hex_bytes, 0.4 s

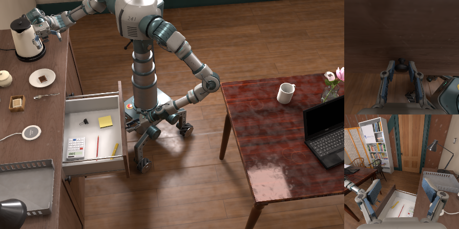R -572 1211 1396, 50 7 -86, -87 3 -50, 96. L -230 1747 1304, -86 49 -12, -13 1 99, 34. Base. Camera 1834, 1 78 62, 100 -1 0

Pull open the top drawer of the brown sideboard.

8008008008008008000007A2804755800800800C0F800800800
